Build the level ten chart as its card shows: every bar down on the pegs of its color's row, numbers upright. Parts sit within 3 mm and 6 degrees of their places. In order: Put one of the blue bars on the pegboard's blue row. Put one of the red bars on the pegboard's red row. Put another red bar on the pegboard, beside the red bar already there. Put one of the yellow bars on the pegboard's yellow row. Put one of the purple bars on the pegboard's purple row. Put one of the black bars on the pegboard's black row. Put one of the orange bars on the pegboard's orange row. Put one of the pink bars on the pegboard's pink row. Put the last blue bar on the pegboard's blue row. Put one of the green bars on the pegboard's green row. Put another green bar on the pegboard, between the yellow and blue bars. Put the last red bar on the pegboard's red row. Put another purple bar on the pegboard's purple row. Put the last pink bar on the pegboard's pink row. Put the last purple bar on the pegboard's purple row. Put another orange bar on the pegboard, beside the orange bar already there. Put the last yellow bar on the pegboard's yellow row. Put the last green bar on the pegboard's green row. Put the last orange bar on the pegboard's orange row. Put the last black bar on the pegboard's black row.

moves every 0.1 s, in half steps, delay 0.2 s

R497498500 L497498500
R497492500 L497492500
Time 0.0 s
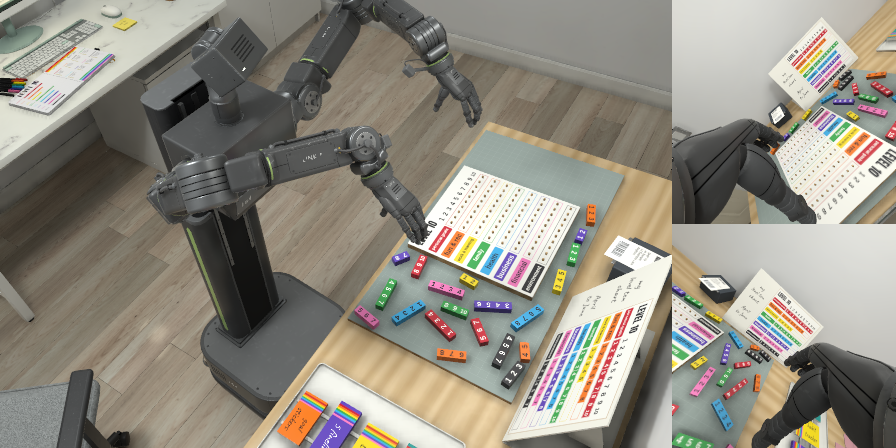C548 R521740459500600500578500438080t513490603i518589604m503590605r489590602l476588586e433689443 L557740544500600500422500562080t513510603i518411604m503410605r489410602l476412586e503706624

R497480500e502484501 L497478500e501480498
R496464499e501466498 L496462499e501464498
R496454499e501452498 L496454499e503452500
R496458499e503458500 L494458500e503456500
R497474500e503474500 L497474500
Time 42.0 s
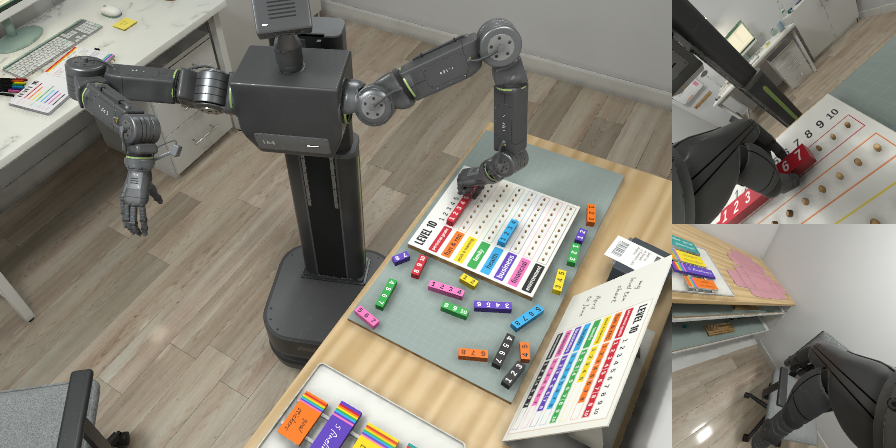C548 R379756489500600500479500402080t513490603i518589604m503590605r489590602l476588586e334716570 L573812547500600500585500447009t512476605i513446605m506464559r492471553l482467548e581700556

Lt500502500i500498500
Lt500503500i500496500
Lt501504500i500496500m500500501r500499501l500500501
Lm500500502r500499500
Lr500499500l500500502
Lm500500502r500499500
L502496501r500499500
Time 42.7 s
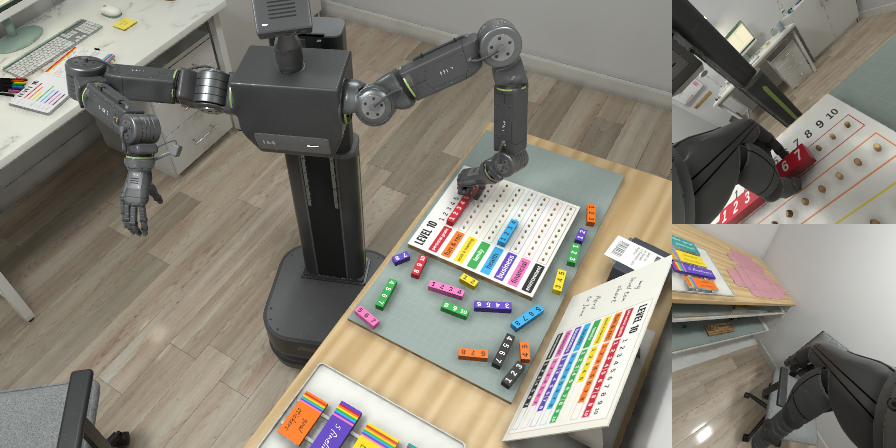C548 R379756489500600500479500402080t513490603i518589604m503590605r489590602l476588586e334716570 L573812547500600500585500447016t513481605i513441605m506464561r492469553l482467549e581700556

Lr500499500
L499492502r500499500
L499490502
L499482502r500499501
L499472502t500499500
L500464497500504500500
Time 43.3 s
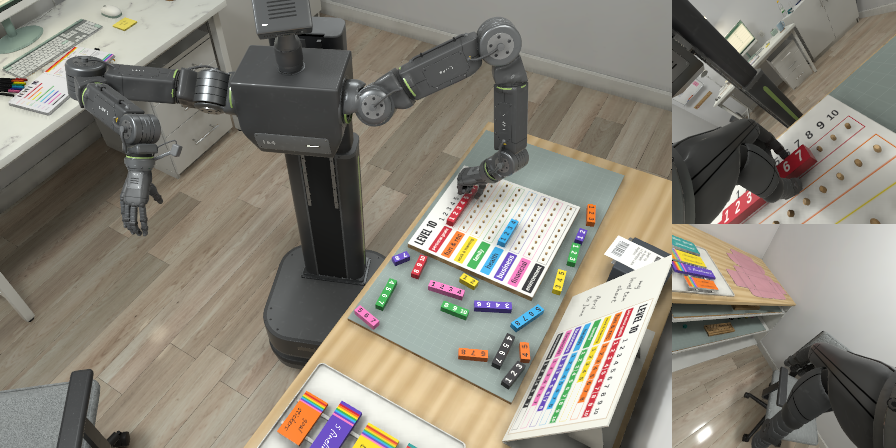C548 R379756489500600500479500402080t513490603i518589604m503590605r489590602l476588586e334716570 L573810547500600500585500447016t513481605i513441605m506464562r492468554l482467550e580698556

L498460490500508500500
L494468464500526500500r499499501
L491482427500552500500e507506464
L485494393500576500500
L483500371500590500500
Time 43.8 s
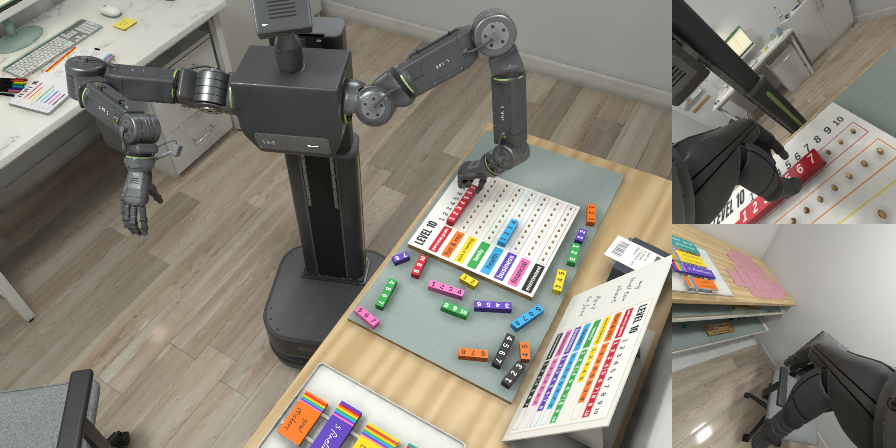C548 R378756489500600500479500402080t513490603i518589604m503590605r489590602l476588586e334716570 L573803543500600500579500439015t513480605i513441605m506464562r492467555l482467550e578694555

L481500361498596499500e522554409
L480500358498598499500e514552397
L481500361498598499500e502550389
L481500364497596500500e490544390
L481500364497594500500e471526385
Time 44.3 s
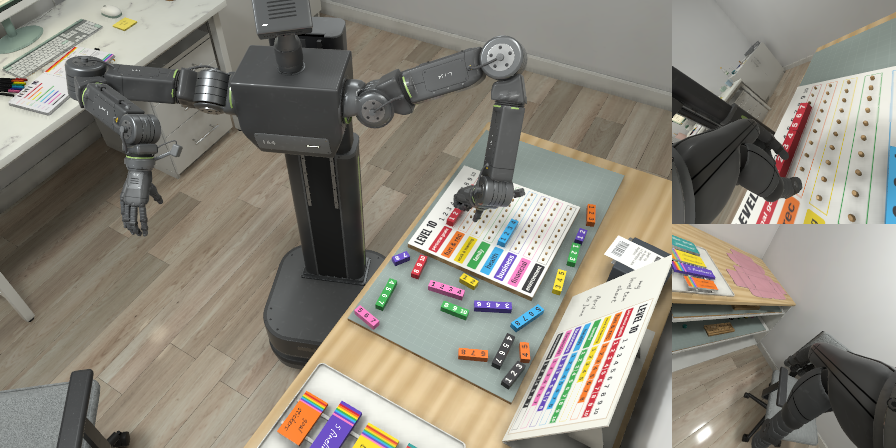C548 R379756489500600500479500402080t513490603i518589604m503590605r489590602l476588586e334715570 L569803512500600501515501401015t513480605i513441605m506464562r491466555l482467550e582705535

L480502366497596500500e445498370
L478504374500590500500e422472369
L479506391500580500500e410464380
L482506419499560502500e421468413
L490502453499536502500e444476448
